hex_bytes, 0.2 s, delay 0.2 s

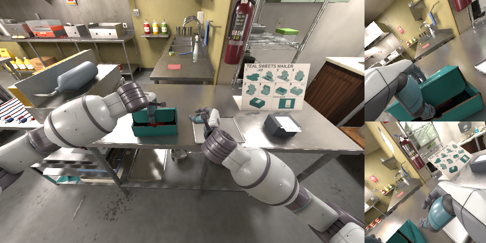R 62 395 487, -60 41 69, 76 -1 65, 25, tips 22 35 153, 30 81 155, 6 81 154. L -154 431 544, -1 98 21, 6 21 -98, 79, tips 21 -9 153, 30 -108 154, 6 -109 154. Base. Head 0 42. Camera 550, 0 67 74, 100 0 0

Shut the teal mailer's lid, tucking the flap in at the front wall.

800800800800800800CA78008008008008008008008008008008008008008008007C8800800800800800800800800800800800800800800
